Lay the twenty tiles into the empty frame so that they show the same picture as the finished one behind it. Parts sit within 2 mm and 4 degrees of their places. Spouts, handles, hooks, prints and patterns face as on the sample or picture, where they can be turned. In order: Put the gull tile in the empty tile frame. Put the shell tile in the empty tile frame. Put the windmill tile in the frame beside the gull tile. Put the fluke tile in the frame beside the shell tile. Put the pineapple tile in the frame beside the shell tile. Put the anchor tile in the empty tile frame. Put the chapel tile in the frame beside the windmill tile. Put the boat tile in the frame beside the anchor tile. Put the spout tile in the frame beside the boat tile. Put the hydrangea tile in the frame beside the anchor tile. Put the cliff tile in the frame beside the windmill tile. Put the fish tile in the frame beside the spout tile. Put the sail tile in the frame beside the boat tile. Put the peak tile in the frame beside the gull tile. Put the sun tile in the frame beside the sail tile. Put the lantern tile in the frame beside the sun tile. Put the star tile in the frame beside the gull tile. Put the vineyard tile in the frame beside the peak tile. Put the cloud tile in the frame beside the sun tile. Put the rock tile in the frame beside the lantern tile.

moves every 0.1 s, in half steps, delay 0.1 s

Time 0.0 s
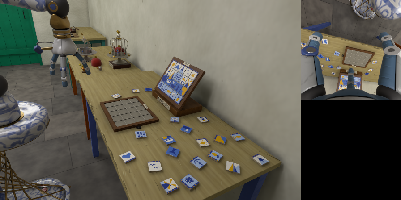C528 R421573437500600500481500598142t500418647i571541647m429541647e339505438

hold
R500494500
R500480500e500482500
R500464500e500464500
R500452500e500454500
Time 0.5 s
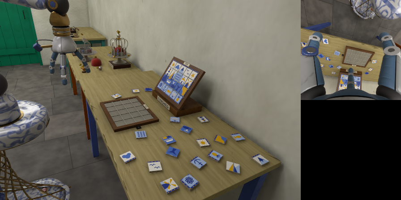C528 R421570437500600500481500598142t500418647i571541647m429541647e339504438

R500450500e500456500
R500456500e500458500
R500468500e502458500
hold
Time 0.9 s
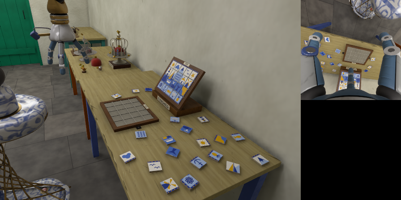C528 R421560437500600500481500598142t500418647i571541647m429541647e339494438

hold
hold
hold
hold
hold
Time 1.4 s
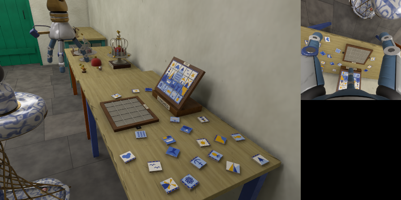C528 R421559437500600500481500598142t500418647i571541647m429541647e340491438

B504496502
B510490506
B518482510
B524475513
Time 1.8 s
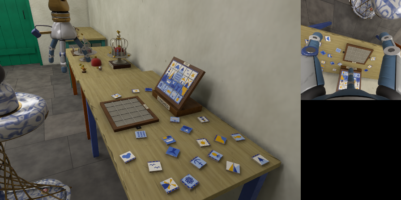C528 R424559436501600500480500598142t500418647i571541647m429541647e342491437

B530470517
B536465520
B541460522
B544457524
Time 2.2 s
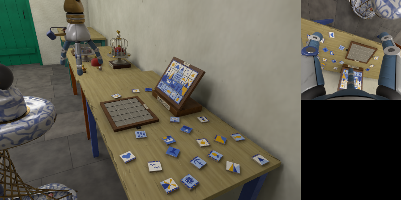C528 R437559431501600500476500597142t500418647i571541647m429541647e356491428

B546455526
B548453527
B549452527
B549453526
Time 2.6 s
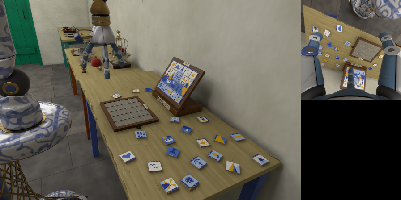C528 R463559425500600500468500595142t500418647i571541647m429541647e379491416

B546455525
B543458524
B539461522
B535466519
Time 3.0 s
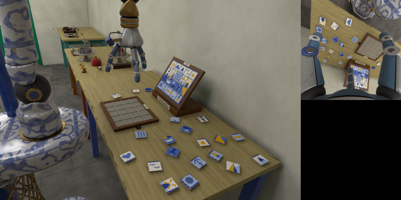C528 R484559421500600500462500592142t500418647i571541647m429541647e404491405

B529471516
B523477513
B516484509
B509491505
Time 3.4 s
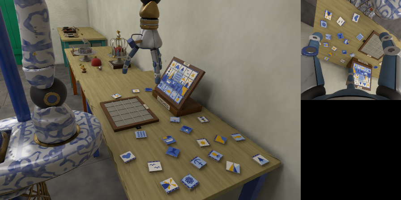C528 R500559419500600500457500590142t500418647i571541647m429541647e420491399

hold
hold
hold
hold
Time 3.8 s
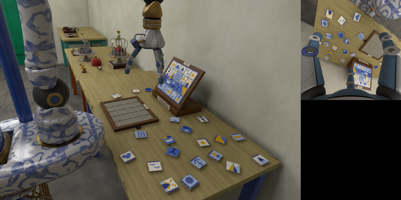C528 R502559419500600500456500590142t500418647i571541647m429541647e423491399

R504516495500506500500t500502500i498499500m502499500
R506536490503510499500t500508500i493496500m507496500
R508560484503516499500t500512500i490494500m510494500
R510576480503522497500t500511500i491495500m509495500
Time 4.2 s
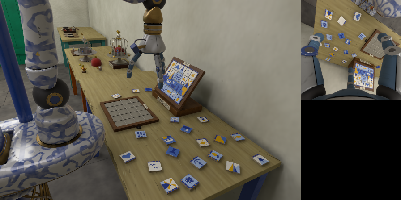C528 R503565417501600501461499592136t500424647i566538647m434538647e424491399

R513590477503528497500t500508500i491495500m509495500
R515598474503530497500t500506500i491495500m509495500
R517602472502530494500t500505500i491495500m509495500
R517602474502530494500t500505500i491495500m509495500
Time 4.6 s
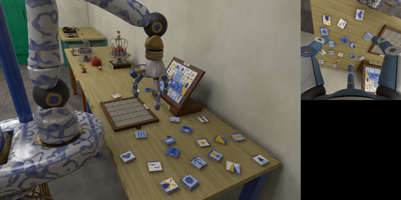C528 R506584412503600503480498598111t500435647i554531647m446531647e428492401

R515602474502530494500t500507500i491495500m509495500
R515604474502530494500t500508500i491494500m509494500
R517602474502530494500t500508500i491494500m510494500
R517604474502530494500t500508500i496498500m504498500
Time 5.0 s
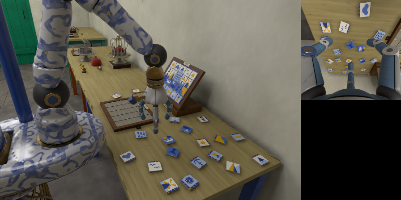C528 R509604408506600504499496600092t500442647i545526647m455526647e439494406

R517604474502528494500t500508500i496498500m504498500
R516600476500528494500t500508500
R515594478500526494500t500501499i496498499m504498499
R516584482500522494500t500508498i486492497m514492497
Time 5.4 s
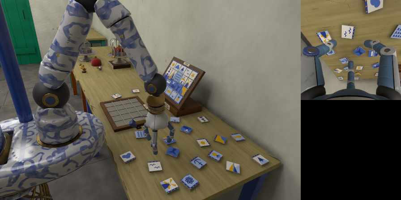C528 R513628402510599503523495597075t500453647i539523647m461523647e456500409

R514568486501518496500t500502500i498499500m502499500
R510550491501512496500t500510499i493496499m507496499
R507532494t500499501i506504501m493504501
R503516497501502498500
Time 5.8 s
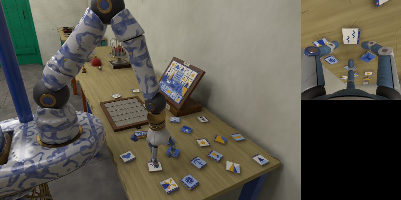C528 R516642399513599502533493594060t500459646i532518646m468518646e469508407

R502506501
hold
hold
Ri501500500
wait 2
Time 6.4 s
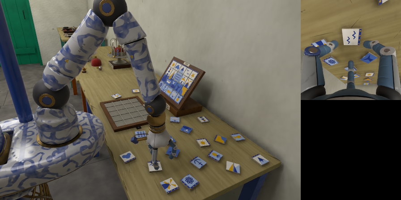C528 R516643399514599503534493594072t500456647i538522646m462522646e471509406

R506506500
R512516503
R513524505
R511526504
R507524503
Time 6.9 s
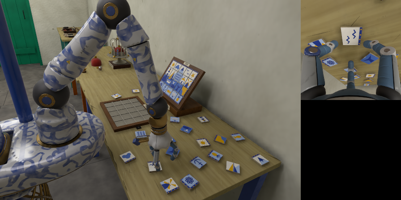C528 R518646399513599503534493594072t500456647i538522646m462522646e474511406

R506520502
R502514501
R500508500
hold
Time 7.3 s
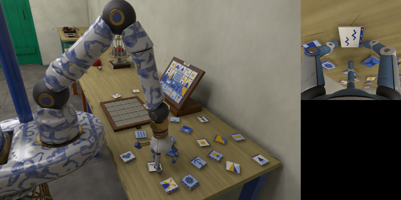C528 R519651400513599503534493594072t500456647i538522646m462522646e478514405

hold
hold
R500502500
hold
R500504500
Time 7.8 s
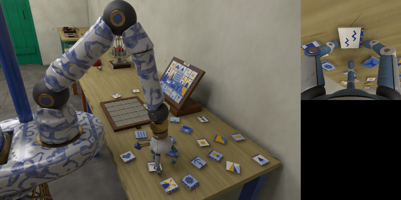C528 R519651400514599503534493594072t500456647i538522646m462522646e478515404

R500504500
R500504500
R500504500
R500500500
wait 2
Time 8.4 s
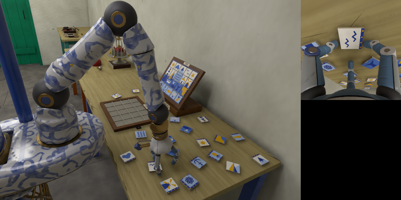C528 R519652400514599503534493594072t500456647i538522646m462522646e479515404

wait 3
Rt500505500i496498500m504497500
Rt500511500i491495500m509495500
Rt500512500i490494500m510494500
Ri493496500m507496500
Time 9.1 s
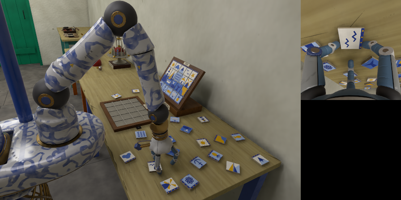C528 R519652400514599503534493594060t500463647i533519647m467519647e479515404

Rt500502499i497497499m502499499
Rt500505498i493493497m505498498
Rt500508497i490491496m507496497
Ri491492497
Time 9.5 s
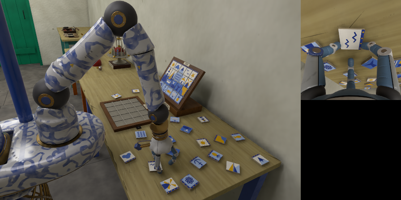C528 R519652400514599503534493594053t500464647i531520646m473516645e479515404

Rt500511497i490490497m506496498
hold
Ri491489497
hold
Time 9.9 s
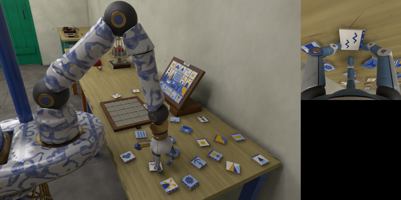C528 R519652400514599503534493594046t500465646i529521646m480511643e479515404

hold
R497484507500504500500i491487497
R496470520498508499500
R491462544499516497500
R487464566501526498500
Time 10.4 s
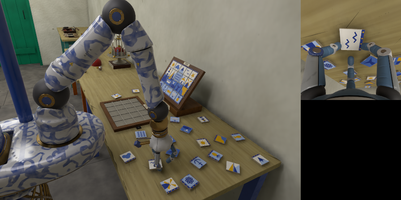C528 R519649402514599502537493593046t500465646i529520647m480511643e476513407

R483468581501532498500
R482476590499536497500i492486496
R480482593499538497500
R481484596499538497500
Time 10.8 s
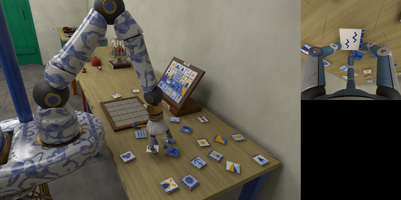C528 R516642418516599499556492583046t500465646i530520647m480511643e466509424

R481488596499536497500
R481490596499536497500
R481492596499538497500e431532593
R481494596499538497500e430538589
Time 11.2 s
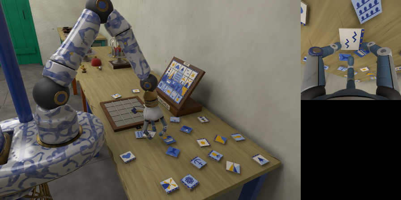C528 R512640438517598494576491564046t500465646i530519647m480511643e453512444

R481496596499536497500e433542577
R481496596499536497500
R481498596499538497500
R481500596499538497500
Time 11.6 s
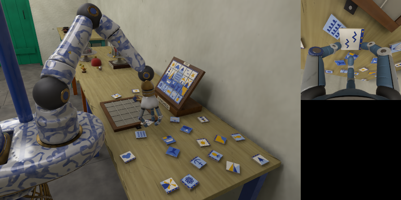C528 R507639458516598488590490541046t500465646i530519647m480511643e439521461

R482504594499538497500
R480504593500538500500
R483506586500534500500e475554535
R485508576499530497500
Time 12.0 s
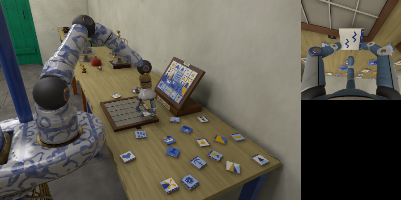C528 R503639478513598482598490515046t500465646i530519647m480511643e430532472

R488510564499524497500
R492510548500518500500
R496508526502512501500
R497506512
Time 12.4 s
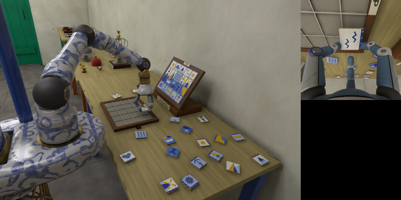C528 R500641492510597479599489497046t500465646i530519647m480511643e427542477

R499504504
hold
hold
hold
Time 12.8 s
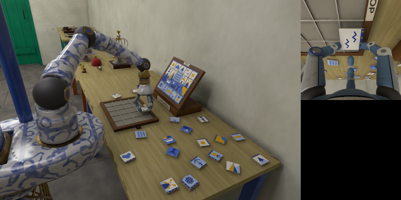C528 R500642493510597479599489494046t500465646i530519647m480511643e428543478

hold
R499510504510496502500
R500518506518494503500
R500518504514494501500
R499516502t500507498i492492497
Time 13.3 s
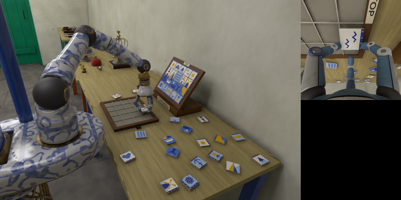C528 R500644494509599486599490496046t500465646i530519647m480511643e429541477

R497512501t500502499i498496499
R499508502t500499500i501500500
R500504500t500499500i501500500m499501500
R500502500t500499500i502501500m498501500
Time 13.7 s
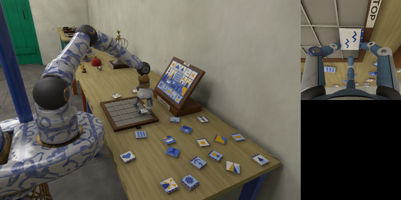C528 R500647495509599488599490497048t500464646i531520647m480511643e430542477

Rt500498500i502501500m497502500
R500498500t500494500i505502500m492505501
R500496500t500493500i507502500m486508503
Rt500495500i504501500m487508503
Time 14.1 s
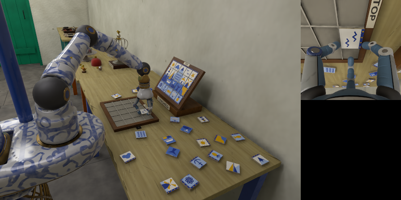C528 R500648495509599488599490497054t500461646i534522647m477513643e430542477

R500498500t500498500m490506502
hold
hold
Rm498501500
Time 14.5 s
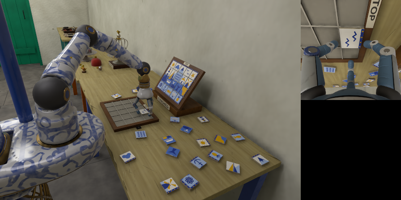C528 R500647495509599488599490497070t500456646i538523647m464521646e430542477

R503496499
R510484497500504500500
R519472495502510501500
R539468488503518503500
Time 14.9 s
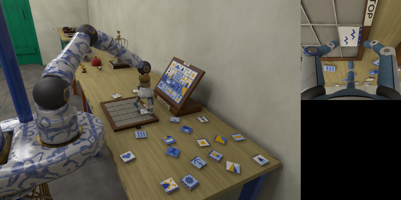C528 R501645495509599488599490495071t500456646i538523647m462522646e430541476

R560470483503526503500e547508495
R578478477505534504500e562520495
R585488476506536502500
R588496473506538502500
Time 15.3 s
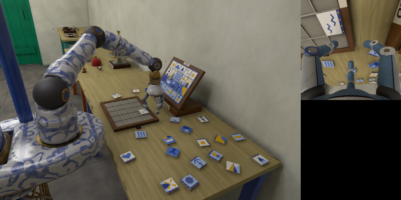C528 R514640491504599490596493475071t500456646i538523647m462522646e439542475

R588504473506538502500
R582508472506534502500
R572512475506530502500
R556516477504526500500
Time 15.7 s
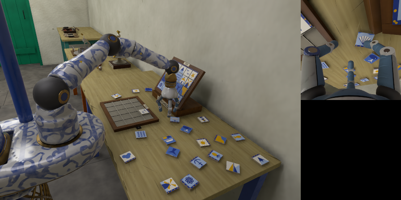C528 R532641485500600492587497450072t500456646i538523647m462522646e456549471

R542516482503518499500
R524514488503510499500
R511510494503504499500
hold
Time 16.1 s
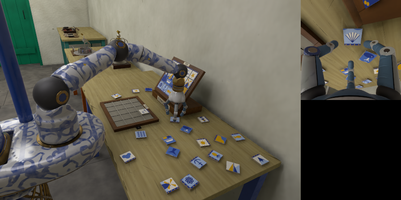C528 R540644482499600494580498440072t500456646i538523647m462522646e466554468

hold
R500500500
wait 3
R500508494
R500518489
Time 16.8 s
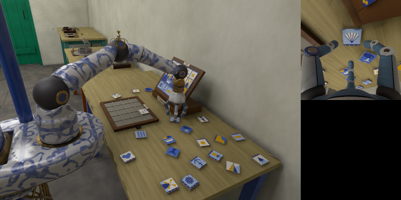C528 R540644482499600495580498440072t500456646i538523647m462522646e466554467

R501524487500502500500
R503528488
R501526492
R500522496t500503500i498498499m502499500e500516504
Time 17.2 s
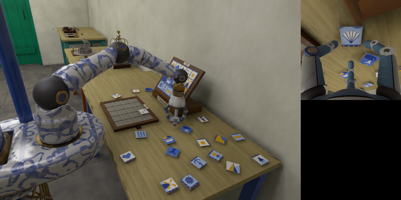C528 R540650479499600495580498439072t500456646i538523647m462522646e467556467

R499514497t500508500i493495499m507496500
R500508500t500512500i490493500m510494501
Rt500512500i490494500m510494500
R500500500t500500499i499499500m501500500
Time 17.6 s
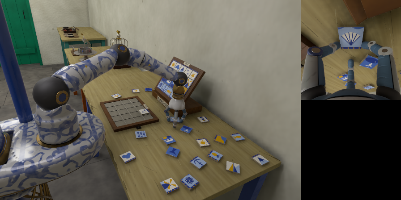C528 R540652479499600495580498439057t500464647i532519647m469518647e467559468

Rt500503498i495496498m502499498
Rt500506497i491492496m505497497
Rt500508498
Rt500510498i490491497m507496498
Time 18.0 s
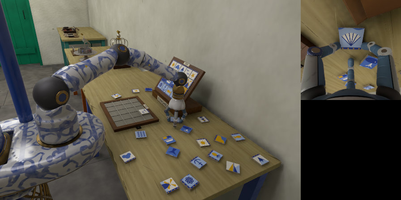C528 R540653479499600495580498439052t500464646i530519646m474515644e467559468

R498496499t500510498
R492484499500502500500i492490497m503498500
R483472500500506500500i492489497
R460464499500512500500
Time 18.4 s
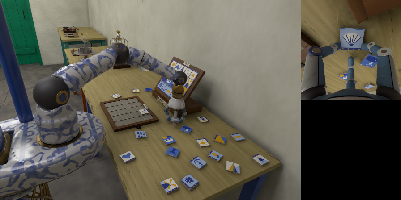C528 R539651479499600495579498439047t500465646i529521646m479512643e466558468

R437464501497520501500
R418466502497526501500i493488497
R405472501497530501500e415456524
R399478501497532501500
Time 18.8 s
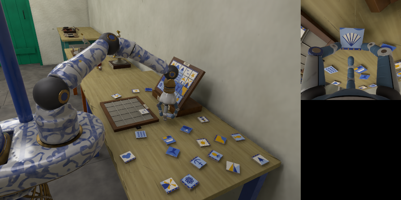C528 R525644479498600495569497427047t500465646i529520646m479512644e455548471

R396484502497534501500
R398488503497534501500
R399490501497534503500
R396494502497534503500i493487497e418478502
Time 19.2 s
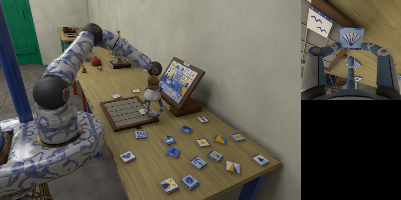C528 R504641479497600494549497413047t500465646i530520646m479512644e437539474

R396496502497534503500e416482499
R397496500497534503500e418482495
R397498500499532504500e420482490
R399502501499532502500
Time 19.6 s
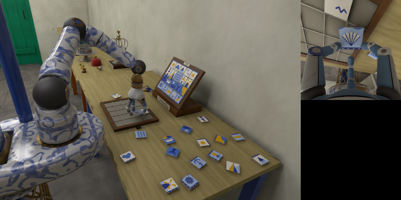C528 R481640479494600494526496404047t500464646i531519646m479512644e420535474

R400504501499532502500
R407506502497530503500
R418508500499526504500
R434510499499522502500e452500485
